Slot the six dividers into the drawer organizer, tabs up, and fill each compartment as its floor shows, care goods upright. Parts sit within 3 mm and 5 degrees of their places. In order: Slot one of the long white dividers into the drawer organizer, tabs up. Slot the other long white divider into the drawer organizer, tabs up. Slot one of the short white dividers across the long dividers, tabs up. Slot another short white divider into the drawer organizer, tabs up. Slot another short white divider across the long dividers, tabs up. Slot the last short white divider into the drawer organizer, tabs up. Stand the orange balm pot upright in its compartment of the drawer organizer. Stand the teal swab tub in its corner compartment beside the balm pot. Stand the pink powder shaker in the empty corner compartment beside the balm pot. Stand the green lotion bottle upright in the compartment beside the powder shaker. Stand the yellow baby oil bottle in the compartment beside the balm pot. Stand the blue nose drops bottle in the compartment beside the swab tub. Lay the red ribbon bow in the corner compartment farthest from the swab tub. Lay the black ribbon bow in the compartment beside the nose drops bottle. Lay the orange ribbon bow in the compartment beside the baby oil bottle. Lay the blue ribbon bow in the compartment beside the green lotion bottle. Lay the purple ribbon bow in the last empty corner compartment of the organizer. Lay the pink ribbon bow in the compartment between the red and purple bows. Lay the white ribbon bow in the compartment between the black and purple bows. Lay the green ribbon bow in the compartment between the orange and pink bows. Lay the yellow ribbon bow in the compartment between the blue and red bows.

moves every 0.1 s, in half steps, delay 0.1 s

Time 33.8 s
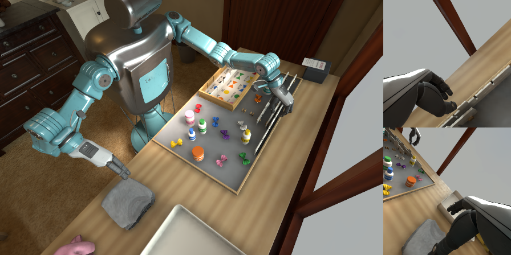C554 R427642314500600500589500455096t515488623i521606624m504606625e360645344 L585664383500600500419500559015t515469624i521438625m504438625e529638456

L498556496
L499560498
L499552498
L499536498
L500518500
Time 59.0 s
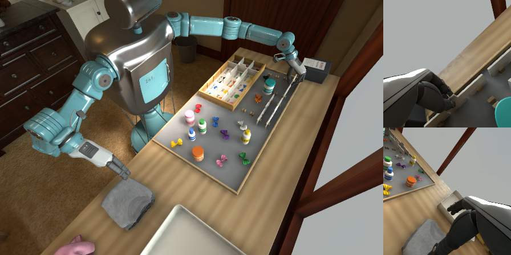C554 R427642314500600500589500455096t515488623i521606624m504606625e360645344 L625679446500600500419500559003t515462625i521445626m504444625e546627498

L500480500t500499500i500501500m500505500e502482504
L500458500t501495498i499504498m500501499
L500426500t502488495i499508497m500502498
L492406502500506500500t502482493i499511496m500503497
L458414516500526500500t502482493i499512495m500505497
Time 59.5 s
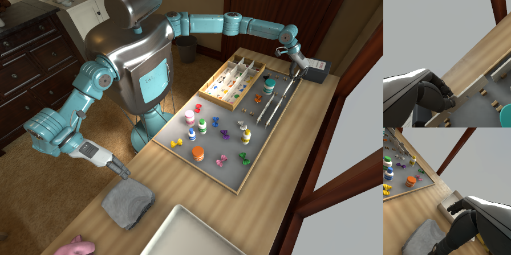C554 R427642314500600500589500455096t515488623i521606624m504606625e360645344 L625665446500600500420500560000t515461624i521446626m504445625e546620500

L421440531501548497500t502484494
L397468542501564497500
L389486544499570498500
L389498544497572499500e467506595
L388502545497572499500e464502585
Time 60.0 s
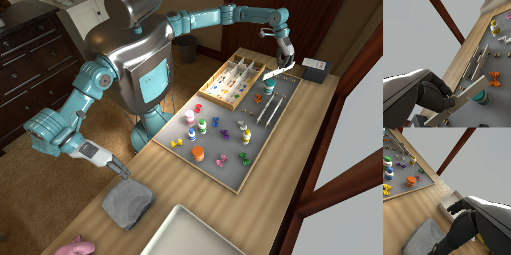C554 R427642314500600500589500455096t515488623i521606624m504606625e360645344 L600656456503600499462502593000t515461624i522447625m504445625e541620527

L388506545497572499500
L387508543497572499500
L389510544496572500500
L389510544496572502500
L393516542496570502500
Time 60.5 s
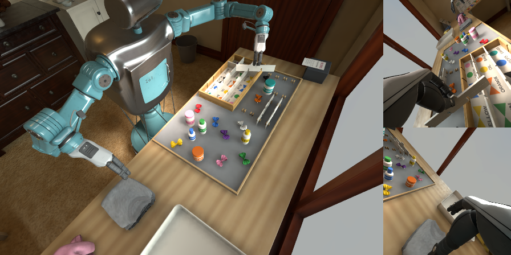C554 R427642314500600500589500455096t515488623i521606624m504606625e360645344 L571658467503600494525505597000t515461624i522447625m504445625e532620544

L400522538496566502500
L427526528496550502500
L455526517499530503500
L480520509501514502500
hold
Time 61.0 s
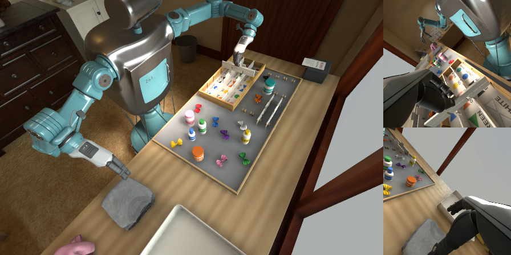C554 R427642314500600500589500455096t515488623i521606624m504606625e360645344 L555664473500600492559506581000t515461624i522447625m504445625e527620549

hold
hold
hold
L497502499500496500500
L496504500500492500500
L496506500499492498500
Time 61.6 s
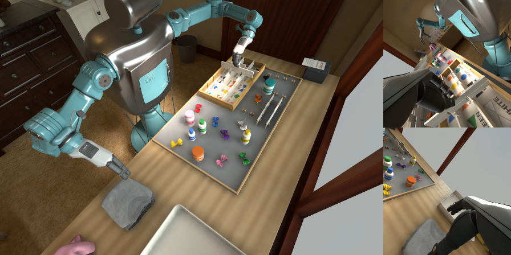C554 R427642314500600500589500455096t515488623i521606624m504606625e360645344 L554664473500600492557507582000t515461624i522447625m504445625e527620550

L497506499499494498500
L498504501
hold
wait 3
L502502499500498500500
L502504499
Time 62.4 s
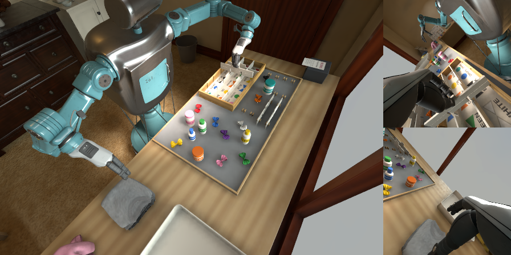C554 R427642314500600500589500455096t515488623i521606624m504606625e360645344 L554665473501600492555506583000t515461624i522447625m504445625e526620551

L502508499
L502510499
L500510500501500502500
L498508501
L496504502
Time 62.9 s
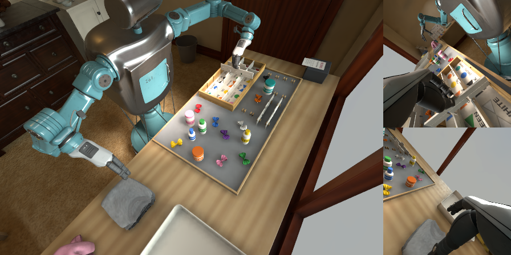C554 R427642314500600500589500455096t515488623i521606624m504606625e360645344 L554667473500600492554507584000t515461624i522447625m504445625e526620551

L498504501
L500506500502500504500
L502508499505500504500
L504510498505500504500
L504510498503500505500
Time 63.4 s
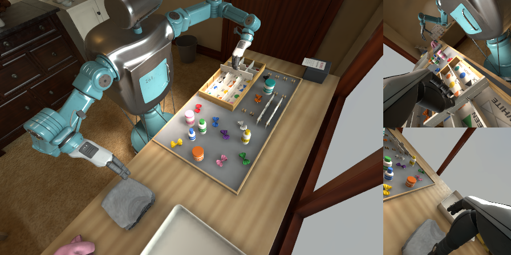C554 R427642314500600500589500455096t515488623i521606624m504606625e360645344 L554669473498600494554506584000t515461624i522447625m504445625e527621549

L504508498
L502504499
L500502500
hold
L500500500
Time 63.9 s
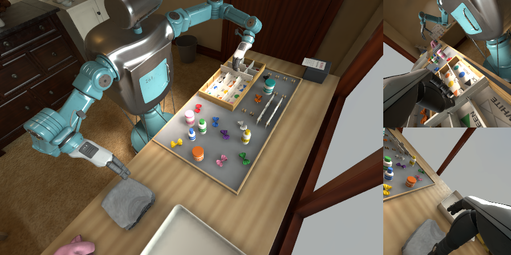C554 R427642314500600500589500455096t515488623i521606624m504606625e360645344 L554671473496600495554506584000t515461624i522447625m504445625e528622549

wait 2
L500506500
L500512500
L500518500
L500520500
L500522500
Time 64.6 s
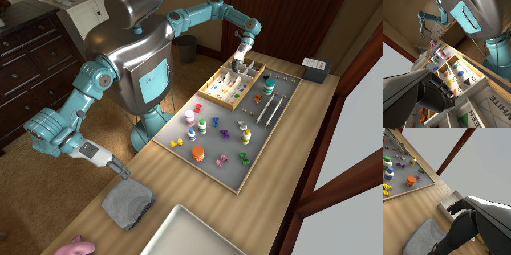C554 R427642314500600500589500455096t515488623i521606624m504606625e360645344 L554674473496600495554506584000t515461624i522447625m504445625e528622548

L500520500
L500518500
L500512500
L500506500
hold
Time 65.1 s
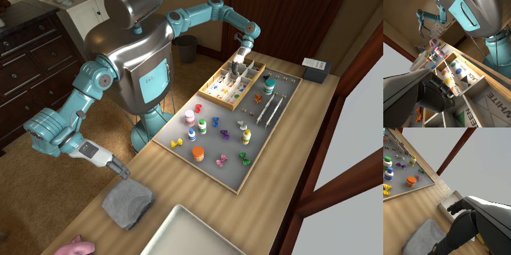C554 R427642314500600500589500455096t515488623i521606624m504606625e360645344 L554677473496600495554507584001t514461624i521446625m504445625e528623548

hold
Lt500492497i499505498m500503498
L500502500t499500500i500501500m500501500
Lt500501500i500499500m500499500
L500500500t500501500i500498500m500498500
Lt500502500i500498500m500497500
L500496500t500502500i500497500m500497500
L500482500t501506500i500493500m500495500
L502466495500496500500t501505500
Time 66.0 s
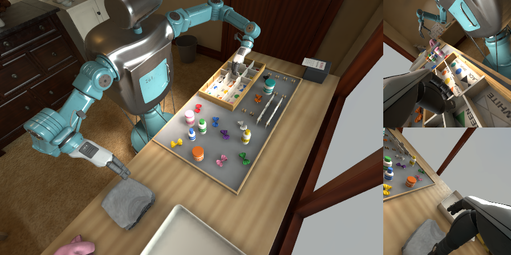C554 R427642314500600500589500455096t515488623i521606624m504606625e360645344 L554676473496600495554506584009t514465625i521442626m504441625e528623548

L514460467502480499500
L529462439502460499500e518492479
L539468413502442499500
L545474403504434498500
L546482396504430498500
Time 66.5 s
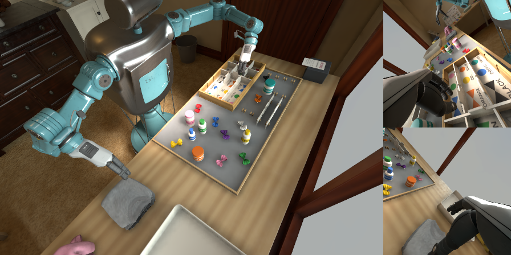C554 R427642314500600500589500455096t515488623i521606624m504606625e360645344 L562667457499600497519504598016t515469625i521438626m504438625e533622542

L550484394502428499500
L549486392502428499500
L549484392502428499500
L549486392502428499500
L550488394502430499500e531488388
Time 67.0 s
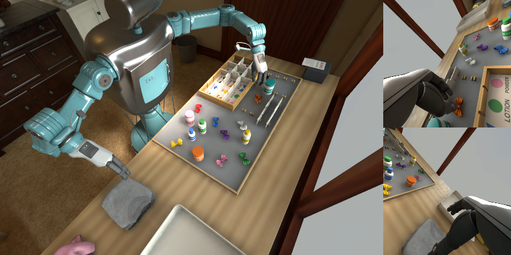C554 R427642314500600500589500455096t515488623i521606624m504606625e360645344 L575663429500600499456501590016t515469625i521438626m504438625e543622520

L548494399502432499500
L543500411502438499500
L531508436502454499500
L519512460502472499500
L508512482499486498500
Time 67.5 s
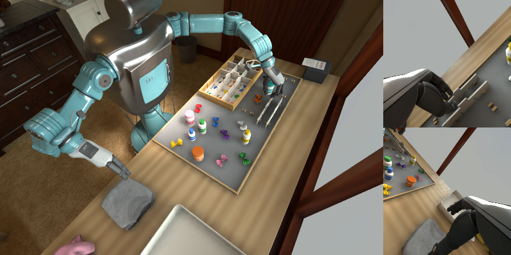C554 R427642314500600500589500455096t515488623i521606624m504606625e360645344 L584663409499600500420499561016t515469625i521437626m504438625e546620495

hold
hold
hold
hold
L500520500
L499540498
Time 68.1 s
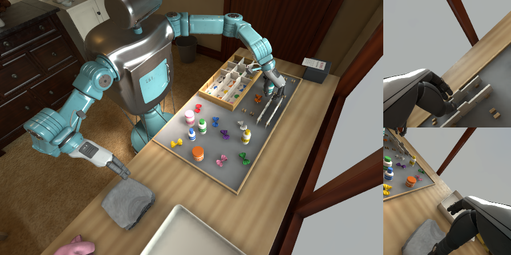C554 R427642314500600500589500455096t515488623i521606624m504606625e360645344 L584664408500600500419500559016t515469625i521437626m504438625e546622494

L499558498
L499562498500498500500
L499552498
L500534500e498508496
L500518500
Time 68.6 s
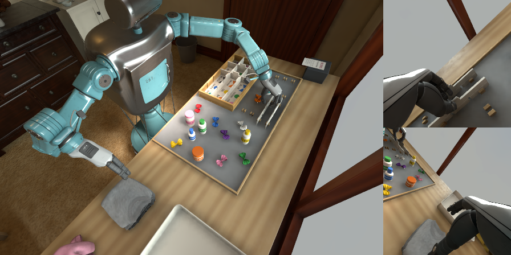C554 R427642314500600500589500455096t515488623i521606624m504606625e360645344 L584678408500600500419500558016t515469625i521437626m504438625e545627493

hold
hold
hold
hold
Lt500494500i500506500m500504501
hold
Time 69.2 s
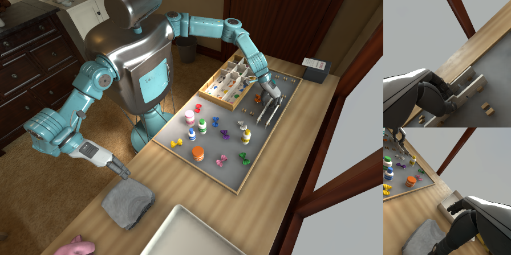C554 R427642314500600500589500455096t515488623i521606624m504606625e360645344 L584679408500600500419500558016t515469625i521438626m504438625e545627493

Lt500494500i500507500m500505500
Lt500494500i500507500m500506500
Lt500495500i500507500m500506500
Lt500499500i499502499m500506500
Lt501493497i499506497m501502498
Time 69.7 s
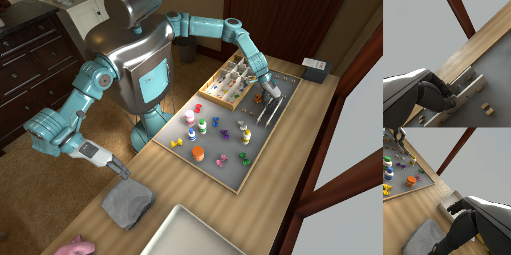C554 R427642314500600500589500455096t515488623i521606624m504606625e360645344 L584679408500600500419500558002t515463625i522446627m504445626e545627493

Lt502486494i499508496m501502497
Lt502479492i499509496m501502497
Li499508496
L500490500t502481493i499508496m500502499
L500474500i500508496
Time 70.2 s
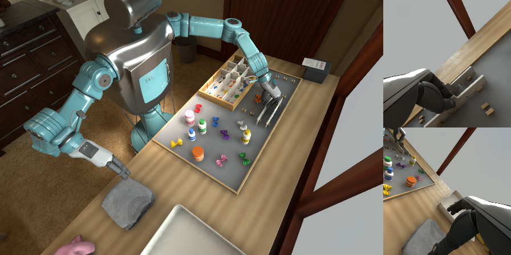C554 R427642314500600500589500455096t515488623i521606624m504606625e360645344 L584679408500600500419500558000t515463625i521449626m505447624e545627493

L493454508500508500500
L482438521502520499500
L464442542502540499500
L446458563499560498500
L433476577499572498500
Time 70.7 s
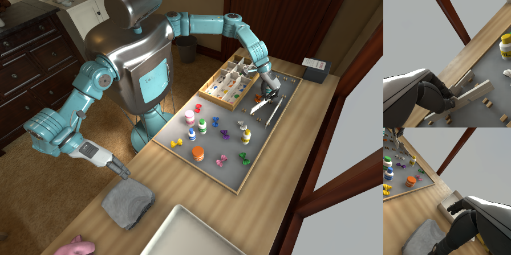C554 R427642314500600500589500455096t515488623i521606624m504606625e360645344 L579667414501600500432500573000t514463625i522450626m504445625e546623506

L428484582499576498500e481492608
L425486581499578498500e475492597
L425488581497578499500e470496589
L426490583497578499500
L428492582497578499500t504482493m500504498
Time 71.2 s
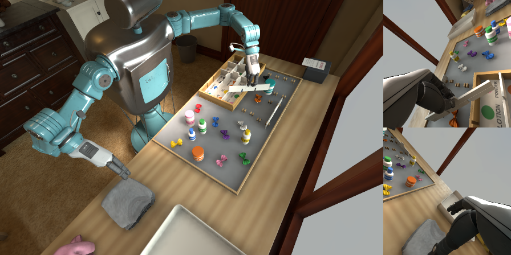C554 R427642314500600500589500455096t515488623i521606624m504606625e360645344 L560662435503600497494503600000t514463625i522450626m504445625e539621531

L430496581497578499500
L433500577496576502500
L444506564496562502500
L462514543499542503500
L479516525501524502500
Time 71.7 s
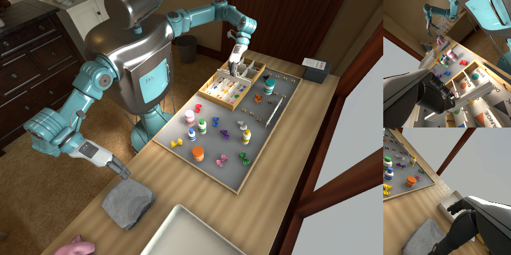C554 R427642314500600500589500455096t515488623i521606624m504606625e360645344 L543662454502600492553506584000t514463624i522450626m504445625e533622542

L491510509t505481494i499507497
hold
hold
hold
hold
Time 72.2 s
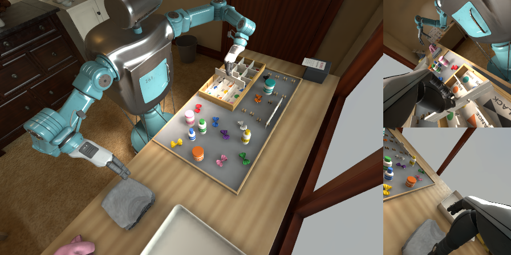C554 R427642314500600500589500455096t515488623i521606624m504606625e360645344 L542664456500600492559506581000t514463625i522450626m504445625e532622543

L500500500500494500500
L497500499500488500500
L497502499500482500500
L497504499500478500500
L497504499499480498500
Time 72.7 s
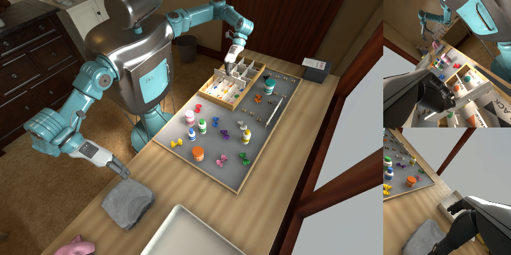C554 R427642314500600500589500455096t515488623i521606624m504606625e360645344 L541664456501600493549506587000t514463625i522450626m504445625e531621545

L497502499499484498500
L497502499
Lt506481493i498507497m500504499
hold
hold
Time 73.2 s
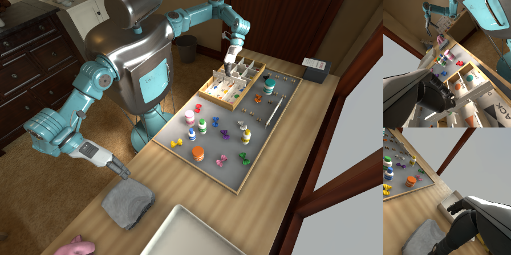C554 R427642314500600500589500455096t515488623i521606624m504606625e360645344 L541665455503600492543506590000t515463625i521449626m504446625e529621547

hold
L502502499503502501500
L501504497
L501508497
L500510500501500502500
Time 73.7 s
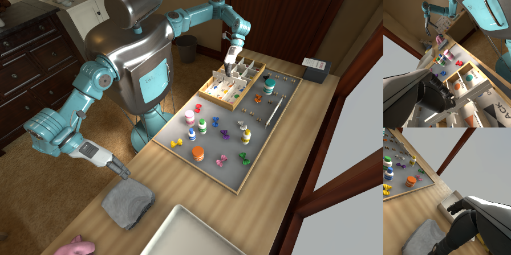C554 R427642314500600500589500455096t515488623i521606624m504606625e360645344 L541666455502600494544505590000t515463625i520449626m504446625e530621546

L498510501
L498508501
L498506501
L498504501
L500506500504500503500
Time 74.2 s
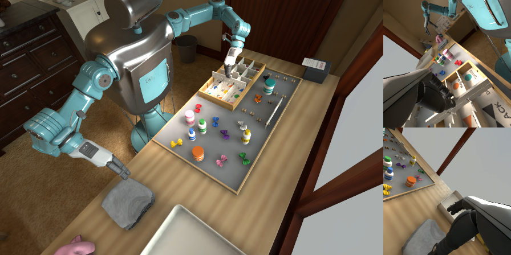C554 R427642314500600500589500455096t515488623i521606624m504606625e360645344 L541667455501600494543505590000t515463625i520449626m504446625e530622546

L502510499506500506500
L502514499
L504518500505500504500
L504520500
R502500499
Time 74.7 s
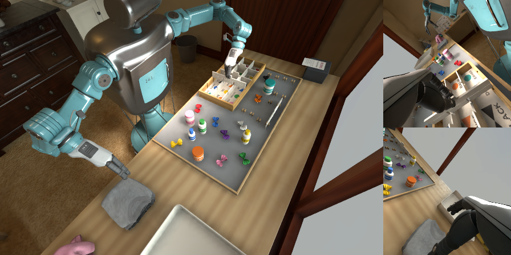C554 R427642314500600500589500455096t515488623i521606624m504606625e360645344 L541668455498600497543504590000t515462625i520449626m504446625e532622544

L503520501t502482493i500510495m500505497
hold
hold
hold
L504512503
L504504503
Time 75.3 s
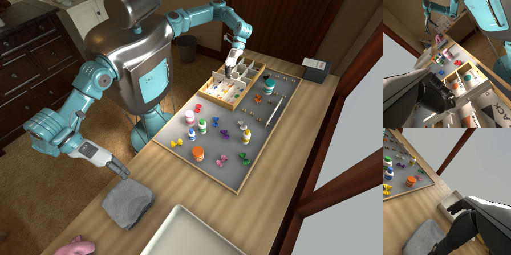C554 R427642314500600500589500455096t515488623i521606624m504606625e360645344 L541668455498600497543504590000t515464625i522451625m504447624e532623543

L503494501
L500484500
L500476500496500497500
L500476500495500496500i498508496
L500484500
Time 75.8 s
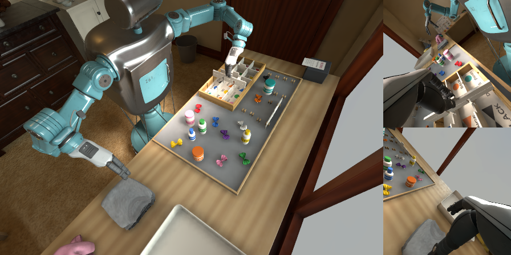C554 R427642314500600500589500455096t515488623i521606624m504606625e360645344 L541665455499600496543504590000t514464625i522451625m504446624e531622544

hold
L500498500
hold
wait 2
L500504500
L497508499501500497500
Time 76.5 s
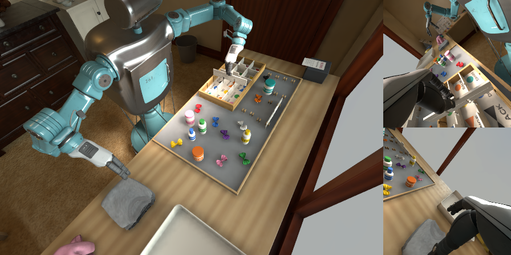C554 R427642314500600500589500455096t515488623i521606624m504606625e360645344 L541663455500600495543504590000t514464625i521451625m504446624e531621544

L497510499
L497510499501500497500
hold
hold
hold
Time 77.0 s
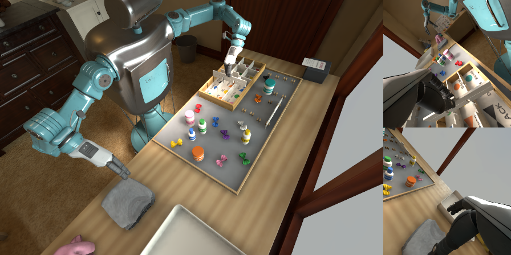C554 R427642314500600500589500455096t515488623i521606624m504606625e360645344 L541665455501600496543503590000t514464625i521451625m504446624e531622544

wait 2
L501504502499500498500
L499508503
L498510501
L500510500
L499506498
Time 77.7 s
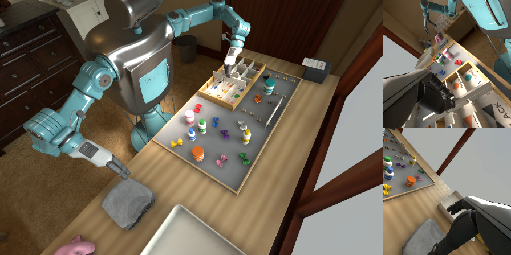C554 R427642314500600500589500455096t515488623i521606624m504606625e360645344 L541667455502600496543503590000t514464625i521451625m504446624e531622545

L498504496
L500502500
L504502507
L503502505
L497502499
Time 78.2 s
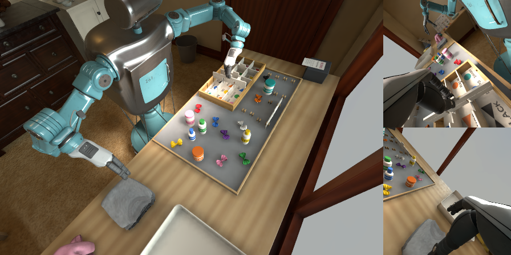C554 R427642314500600500589500455096t515488623i521606624m504606625e360645344 L541668456502600496543503590000t514464625i521450625m504446624e530622545

L496502497
L497504499503500501500
L500506500504500503500e504494495
L502508499503500505500
L504510498503500505500
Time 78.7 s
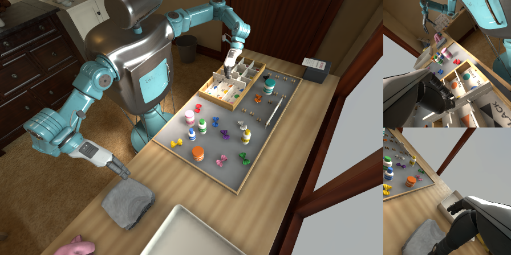C554 R427642314500600500589500455096t515488623i521606624m504606625e360645344 L541669455500600497543502590000t514464625i521451625m504446624e531621544

L504512498503500505500
L504508498t504481494i500507496
L502504499
hold
hold
hold
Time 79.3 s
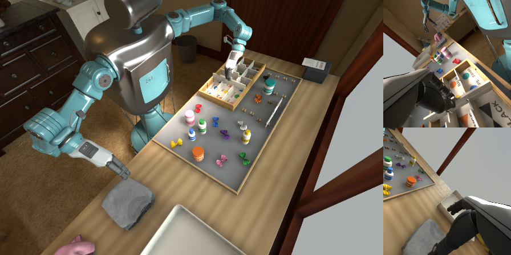C554 R427642314500600500589500455096t515488623i521606624m504606625e360645344 L541671455498600499543502590000t514464625i522451625m504446624e532622543

L500506500
L500512500
L500518500
L500520500
L500522500
L500522500
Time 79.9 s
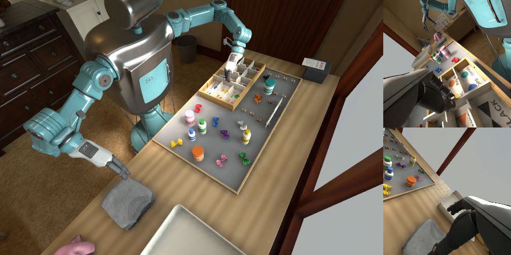C554 R427642314500600500589500455096t515488623i521606624m504606625e360645344 L541675455498600499543502590000t514464625i522451625m504446624e532623543

L500518500
L500512500
L500506500
hold
hold
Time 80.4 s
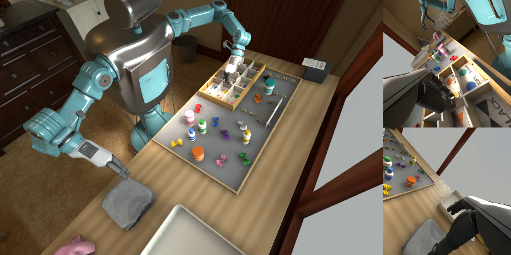C554 R427642314500600500589500455096t515488623i521606624m504606625e360645344 L541678455498600498543502590000t514464625i521451625m504446624e532624543

Lt502490497i499503499m500502499
L500502500t499500500i500499500m500501500
Lt500501500m500499500
Lt500501500i500498501m500498500
L500500500t501501500i500497501m500497500
L501496502t501502499i500496501m500496500
L500482500t501506499i500492499m500492500
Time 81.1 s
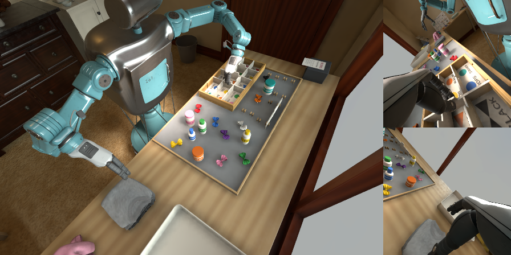C554 R427642314500600500589500455096t515488623i521606624m504606625e360645344 L541678455498600499543502590006t514467625i521449626m504443625e532624543

L504466495500496500500t501505499i500487500m500494500
L523456476502482499500t501501500i500486501m500497501
L547456452502464499500i500494500
L567466430500448500500t500498500
L579476419500440500500
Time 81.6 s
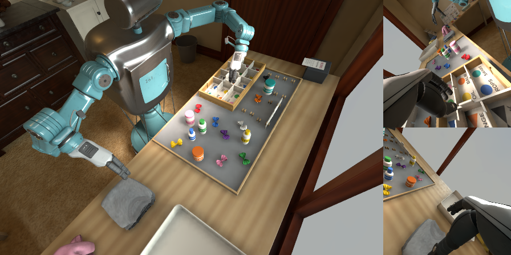C554 R427642314500600500589500455096t515488623i521606624m504606625e360645344 L550668446498600499521501598017t515470625i521437626m504438625e536623537

L583482414501436497500t500499500e534496432
L584484412501434497500e533490423
L584484412501434497500e531488415
L585486413501434497500e527490406
L585488413501434497500e520490398
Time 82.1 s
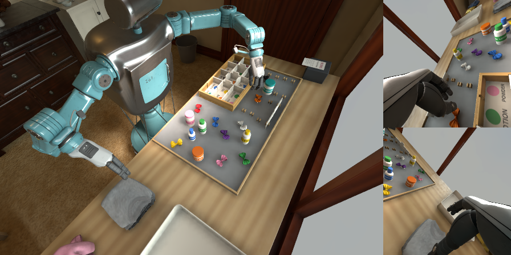C554 R427642314500600500589500455096t515488623i521606624m504606625e360645344 L572664423499600500464500593016t515469625i521438625m504438625e544621515

L583490414499436498500e514488390
L581494418501438497500
L574500426501444497500
L555506446501458497500
L534512466501474497500
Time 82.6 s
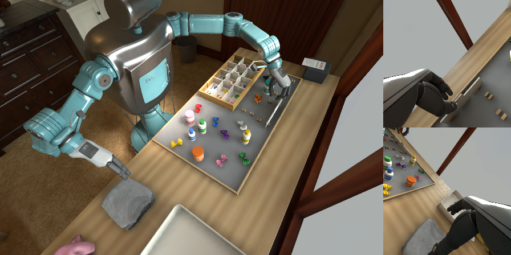C554 R427642314500600500589500455096t515488623i521606624m504606625e360645344 L591662404499600500423499564016t515469625i521438625m504438625e545619487

L517510484501486497500
L506506494
hold
hold
L500502500
hold
